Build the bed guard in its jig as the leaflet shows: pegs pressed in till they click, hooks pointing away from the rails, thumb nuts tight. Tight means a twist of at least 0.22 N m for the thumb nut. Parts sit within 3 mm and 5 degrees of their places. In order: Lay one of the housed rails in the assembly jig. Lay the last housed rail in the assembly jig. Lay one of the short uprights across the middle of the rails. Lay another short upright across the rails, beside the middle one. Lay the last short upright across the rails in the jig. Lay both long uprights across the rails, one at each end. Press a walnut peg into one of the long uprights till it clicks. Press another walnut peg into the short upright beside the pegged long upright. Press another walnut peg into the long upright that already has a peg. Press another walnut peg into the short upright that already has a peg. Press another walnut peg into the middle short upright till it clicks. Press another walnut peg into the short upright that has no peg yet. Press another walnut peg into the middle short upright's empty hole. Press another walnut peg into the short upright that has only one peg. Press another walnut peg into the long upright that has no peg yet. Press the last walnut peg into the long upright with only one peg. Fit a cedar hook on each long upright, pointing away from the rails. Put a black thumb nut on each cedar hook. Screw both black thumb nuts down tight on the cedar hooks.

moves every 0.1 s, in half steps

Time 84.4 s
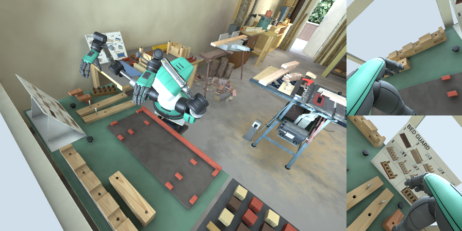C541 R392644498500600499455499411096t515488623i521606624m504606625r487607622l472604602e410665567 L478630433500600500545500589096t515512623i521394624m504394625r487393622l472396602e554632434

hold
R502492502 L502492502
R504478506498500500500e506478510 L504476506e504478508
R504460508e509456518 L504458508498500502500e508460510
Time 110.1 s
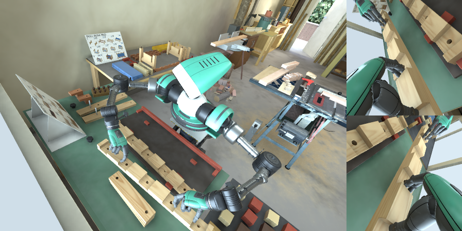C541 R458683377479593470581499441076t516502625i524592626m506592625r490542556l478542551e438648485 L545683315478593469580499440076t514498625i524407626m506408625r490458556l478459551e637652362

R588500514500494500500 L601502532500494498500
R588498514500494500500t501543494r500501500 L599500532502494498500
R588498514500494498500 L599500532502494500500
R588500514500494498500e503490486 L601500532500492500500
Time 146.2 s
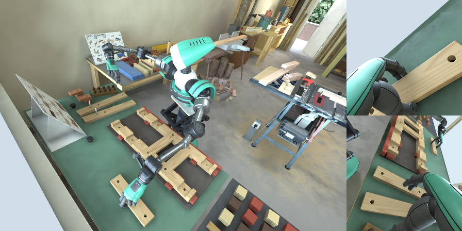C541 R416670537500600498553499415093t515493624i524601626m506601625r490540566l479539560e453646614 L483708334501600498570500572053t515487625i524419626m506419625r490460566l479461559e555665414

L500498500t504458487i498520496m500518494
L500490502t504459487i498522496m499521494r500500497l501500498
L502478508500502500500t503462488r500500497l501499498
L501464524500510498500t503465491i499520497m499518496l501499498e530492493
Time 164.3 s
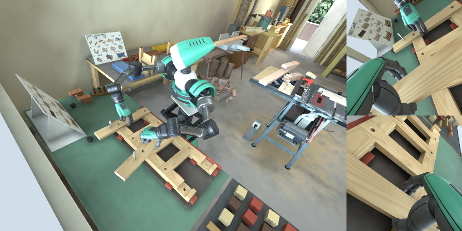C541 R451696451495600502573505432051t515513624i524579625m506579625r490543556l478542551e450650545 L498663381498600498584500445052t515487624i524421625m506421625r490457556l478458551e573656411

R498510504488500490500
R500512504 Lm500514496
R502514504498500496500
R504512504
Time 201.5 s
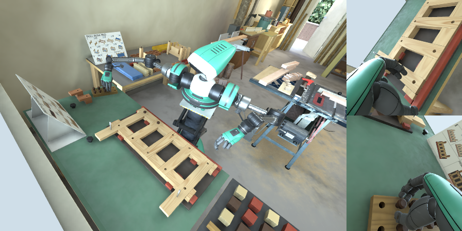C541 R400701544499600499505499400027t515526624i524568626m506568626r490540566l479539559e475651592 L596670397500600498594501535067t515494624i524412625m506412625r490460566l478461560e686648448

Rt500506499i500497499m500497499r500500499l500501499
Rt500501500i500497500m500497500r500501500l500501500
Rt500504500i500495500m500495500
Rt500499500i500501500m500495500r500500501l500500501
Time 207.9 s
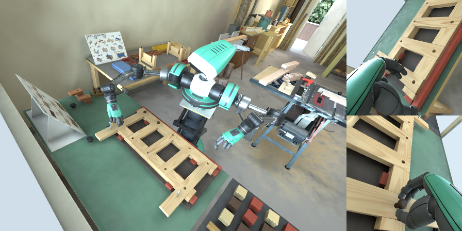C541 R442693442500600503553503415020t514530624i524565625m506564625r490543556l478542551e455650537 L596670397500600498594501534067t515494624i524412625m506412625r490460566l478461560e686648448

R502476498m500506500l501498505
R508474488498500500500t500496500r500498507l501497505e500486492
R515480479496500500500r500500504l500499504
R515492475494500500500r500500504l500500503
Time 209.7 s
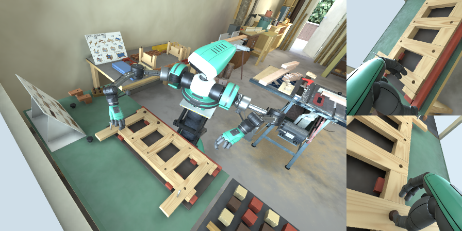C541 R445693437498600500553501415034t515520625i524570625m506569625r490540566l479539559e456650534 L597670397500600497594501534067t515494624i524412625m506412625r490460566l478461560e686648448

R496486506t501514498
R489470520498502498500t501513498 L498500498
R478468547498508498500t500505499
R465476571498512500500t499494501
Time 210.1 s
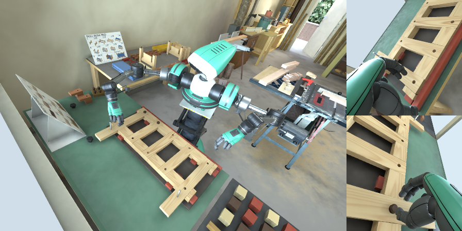C541 R442689443499600499550500414022t516532623i524570625m506569625r490540566l479539559e455649539 L596670396500600498594501534067t515494624i524412625m506412625r490460566l478461560e686648448

R454490588498512500500t499492501
R450498594500512498500t499493501
R448502596500514498500
R450502596500514500500
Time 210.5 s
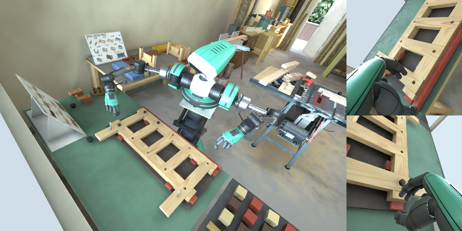C541 R433688460499600498543499410030t515525624i524570625m506569625r490540566l479539559e456650555 L596670397500600498594501534067t515494624i524412625m506412625r490460566l478461560e686648448

R450502598502514500500
R450502598502514500500
R450502596500514500500
R450502596500514500500
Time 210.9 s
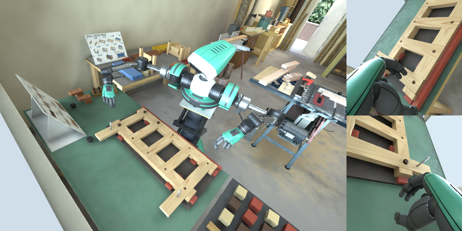C541 R422689482499600498532499405030t515524624i524570625m506569625r490540566l479539559e460650569 L596670397500600498594501534067t515494624i524412625m506412625r490460566l478461560e686648448

R450502596502514498500
R450502598502514498500
R450502596500514500500e520502541
R450502596500514500500e518506537
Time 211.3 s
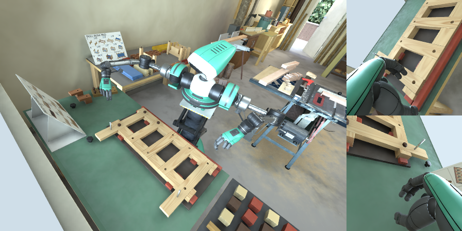C541 R411689502499600498523499403030t515524624i524570625m506569625r490540566l479539559e465649579 L596670397500600498594501534067t515494624i524412625m506412625r490460566l478461560e686648448

R450502596500514500500e515506527
R450500596502514500500
R450504598502514500500
R450504596502514500500
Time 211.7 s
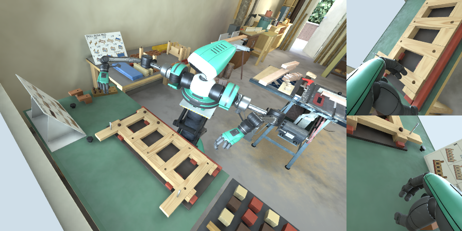C541 R401690522499600499513499401030t515524624i524570625m506569625r490540566l479539559e468650583 L596670397500600498594501534067t515494624i524412625m506412625r490460566l478461560e686648448

R452502592500514500500
R456500584500512500500
R465500565500510502500
R476500543502506502500
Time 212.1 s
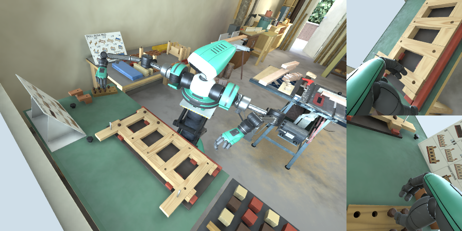C541 R393690538499600498505498400030t515524624i524570625m506569625r490540566l479539559e468649584 L596670397500600497594501534067t515494624i524412625m506412625r490460566l478461560e686648448

R489500522
hold
hold
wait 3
R500500498
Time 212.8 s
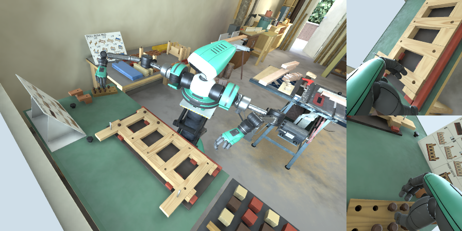C541 R392690539499600499504499400030t515524624i524570625m506569625r490540566l479539559e467649583 L596670397500600498594501534067t515494624i524412625m506412625r490460566l478461560e686648448

hold
hold
hold
R500514498
R500528498
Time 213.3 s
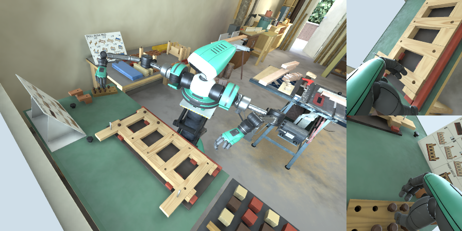C541 R392691539499600499504499400030t515524624i524570625m506569625r490540566l479539559e467649583 L596670397500600498594501534067t515494624i524412625m506412625r490460566l478461560e686648448

R500538498500500498500
R498540500
R500534500
R500524500
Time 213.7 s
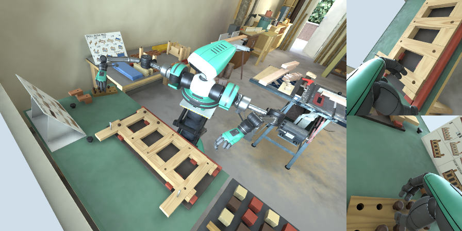C541 R392699539499600499504499400030t515524624i524570625m506569625r490540566l479539559e467650583 L596670397500600498594501534067t515494624i524412625m506412625r490460566l478461560e686648448

R500512502
hold
R500500500
Rt500502500i500498500m500498500
Rt500508500i500492500m500492500
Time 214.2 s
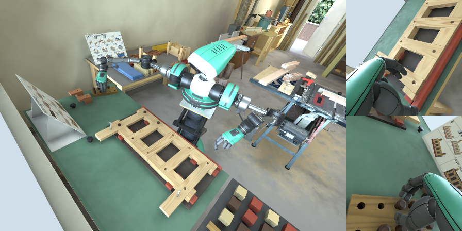C541 R392701539499600499504499400030t515525624i524570625m506569625r490540566l479539559e467650583 L596670397500600498594501534067t515494624i524412625m506412625r490460566l478461560e686648448

Rt500512500i500489500m500489500
Rt500503500i500496500m500498500
Rt501504499i500498499m500499499r500500499
Rt501509497i499497498m500498498r500500497l500500497
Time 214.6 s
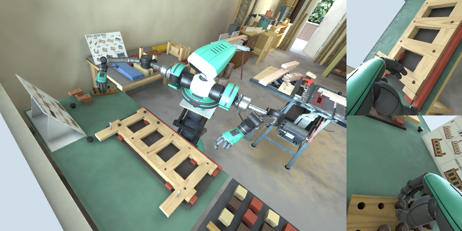C541 R392701539499600499504499400017t514531625i524563626m506562625r490540566l479539559e467650583 L596670397500600498594501534067t515494624i524412625m506412625r490460566l478461560e686648448

Rt502514496i499494498m500494498
Rt501512496r500500497
Ri499493498r500500497l501501498
Rt501511497i499492498m500495498l501501498
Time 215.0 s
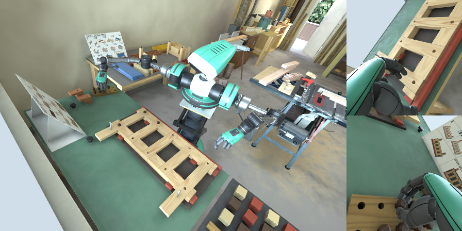C541 R392701539499600499504499400013t515534623i524563625m506561624r491540562l479540556e467650583 L596670397500600498594501534067t515494624i524412625m506412625r490460566l478461560e686648448

Rr500500497l500501498
Rr500500497l500500498
hold
R500498500r499501498l500500498
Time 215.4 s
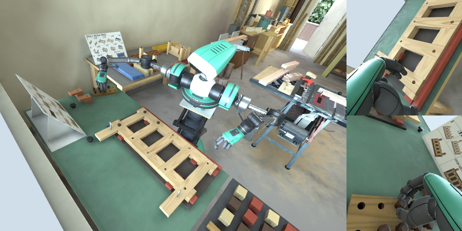C541 R392701539499600499504499400013t515533624i524562625m506561624r491540559l479540553e467650583 L596670397500600498594501534067t515494624i524412625m506412625r490460566l478461560e686648448

R500492500
R500484498
R504470494r500501499l500501499
R511460486500502500500
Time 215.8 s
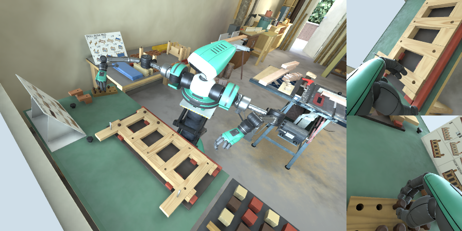C541 R392697538499600499504499400013t515533624i524562625m506561624r490541557l478541552e467650583 L596670397500600498594501534067t515494624i524412625m506412625r490460566l478461560e686648448

R523460465
R536468443500504500500r500501499
R549480422500506500500e517504523
R556488410500506500500e513506517
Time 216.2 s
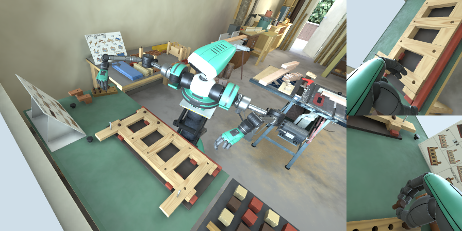C541 R399691528499600500501500400013t515533624i524562625m506561624r490542556l478542551e470649587 L596670397500600498594501534067t515494624i524412625m506412625r490460566l478461560e686648448

R560490404498506500500
R562492404500506500500
R562492404498506500500
R560492404498506500500
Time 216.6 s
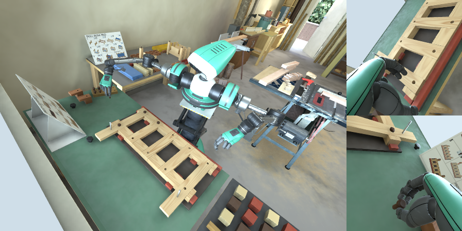C541 R411689508499600500497500400013t515533624i524562625m506561624r490542556l478542551e471649587 L596670397500600498594501534067t515494624i524412625m506412625r490460566l478461560e686648448

R560492404498506500500
R560490404500506500500
R560490404500506500500
R562492404498506500500
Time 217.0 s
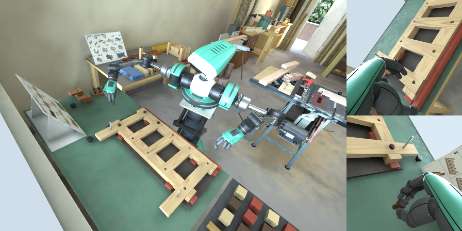C541 R422688491499600500493500400013t515533624i524562625m506561624r490542556l478542551e467649583 L596670397500600497594501534067t515494624i524412625m506412625r490460566l478461560e686648448

R562492404498506500500
R560492404500506500500
R560490404500506500500
R560492404498506500500
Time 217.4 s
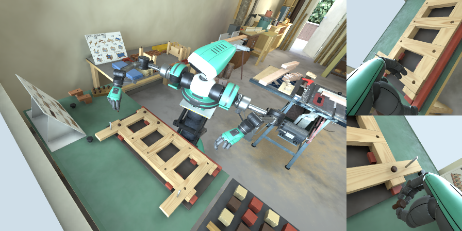C541 R436686469499600500488500401013t515533624i524562625m506561624r490542556l478542551e461649572 L596670397500600497594501534067t515494624i524412625m506412625r490460566l478461560e686648448

R562492404498506500500
R562494404500506500500e475498423
R562496404500506502500
R560496404498506502500
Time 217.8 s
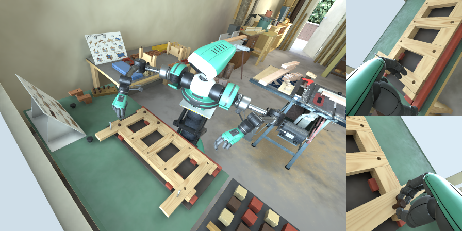C541 R447685451500600500485500401013t515533624i524562625m506561624r490542556l478542551e456649556 L596670397500600497594501534067t515494624i524412625m506412625r490460566l478461560e686648448

R562502406498506500500
R560500406500506500500
R556502412500506502500
R549504420498506502500e505494422
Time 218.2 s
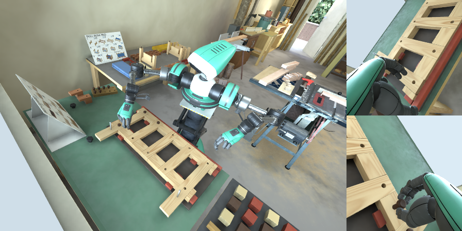C541 R459685432499600500480500402013t515533624i524562625m506561624r490542556l478542551e455650537 L596670397500600497594501534067t515494624i524412625m506412625r490460566l478461560e686648448

R536506443
R523506467
R511504486
hold
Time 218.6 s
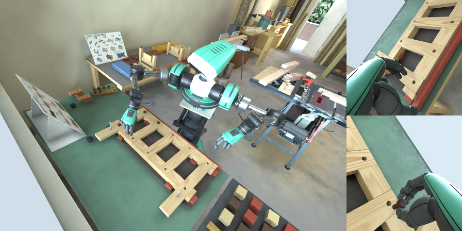C541 R466686421499600499478499402013t515533624i524562625m506561624r490542556l478542551e456649528 L596670396500600498594501534067t515494624i524412625m506412625r490460566l478461560e686648448

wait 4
R500498502
hold
hold
hold
R506506494502500496500
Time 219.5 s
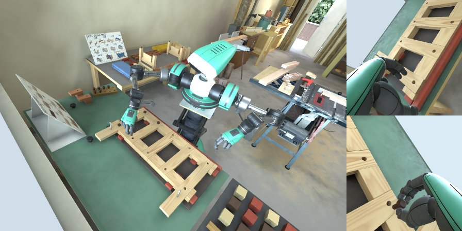C541 R466686421499600499478499402013t515533624i524562625m506561624r490542556l478542551e456649529 L596670397500600498594501534067t515494624i524412625m506412625r490460566l478461560e686648448

R510512488504500492500
R510514488
R506510492502500496500
R502510496
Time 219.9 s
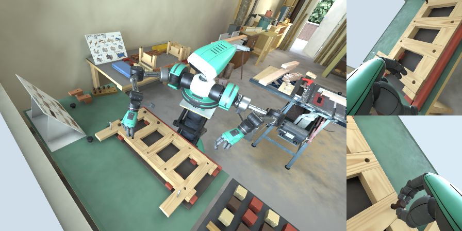C541 R468689419503600501478502402013t515533624i524562625m506561624r490542556l478542551e457650526 L596670396500600498594501534067t515494624i524412625m506412625r490460566l478461560e686648448

R500510498
R500512498
R500512500t502511497r500501499
R500508500
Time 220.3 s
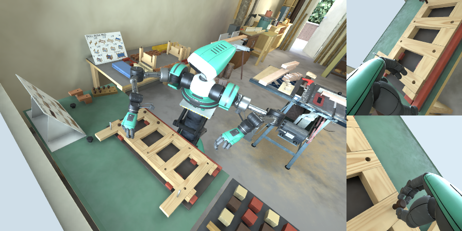C541 R468691419503600501478502402013t515533624i524562625m506561624r490542556l478542551e457651525 L596670397500600498594501534067t515494624i524412625m506412625r490460566l478461560e686648448

hold
hold
R500506500t502515495i498491497m499493497r500500501
R500510500t502516494
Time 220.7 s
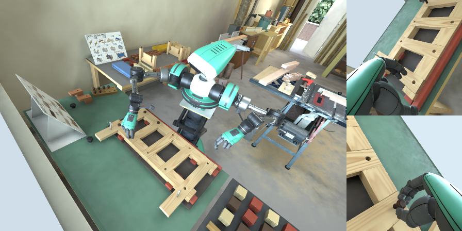C541 R468692419503600501478502402013t515533624i524562625m506560624r490543556l478542551e457651525 L596670397500600498594501534067t515494624i524412625m506412625r490460566l478461560e686648448

R500508500t501505498i499497499m500498499r499500500
Rt500499500i500501500m501501500r500500499
Rt500498500i500501500m501502500
hold
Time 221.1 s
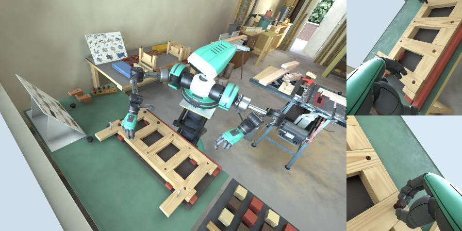C541 R468692419503600501478502402015t515532624i524564625m506561624r490543556l478542551e457651525 L596670397500600498594501534067t515494624i524412625m506412625r490460566l478461560e686648448

R500490500t500499500i500501500m500502500
R500478498t500496500i500504500m500505500
R498472488498500502500t500493501i500507500m500507501r500500503l500499501
R495480476498500504500i500505500r500499504l501498505
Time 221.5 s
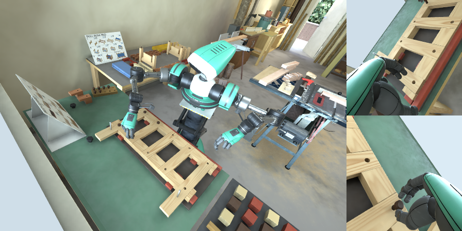C541 R468690418503600501479501402024t515528624i524568625m506566624r490543556l478541551e457650524 L596670397500600498594501534067t515494624i524412625m506412625r490460566l478461560e686648448

R493494470498500506500i500502500r500498507l500499504
R495506474498500506500r499499504l500499503
R497518486m500501500r499501504l500500502
R498524496r500500502
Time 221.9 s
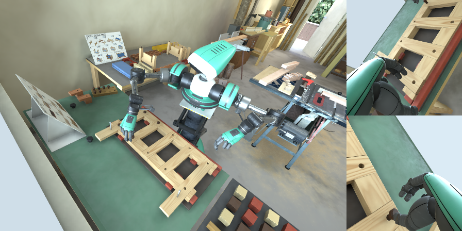C541 R467689413499600500479499402033t515522625i524570625m506569625r490541562l478540556e459650520 L596670397500600497594501534067t515494624i524412625m506412625r490460566l478461560e686648448

R498532500r500500502l500500502
R498536498
R498538498t500505499r500499501l500500502
R498540498r500499501
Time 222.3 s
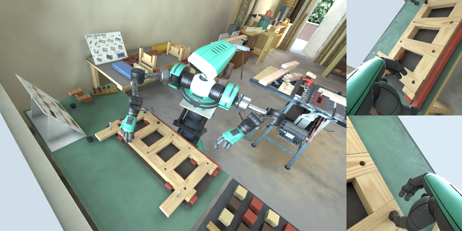C541 R467692413499600500478500402036t513519625i524570625m506570625r490541565l478540558e459652520 L597670397500600497594501534067t515494624i524412625m506412625r490460566l478461560e686648448

Rt502508499l501500501
Rt502510499r500500501
Rt503512499r500500501
Rt503512499l500499501
Rt503513498
R496512498t504514498
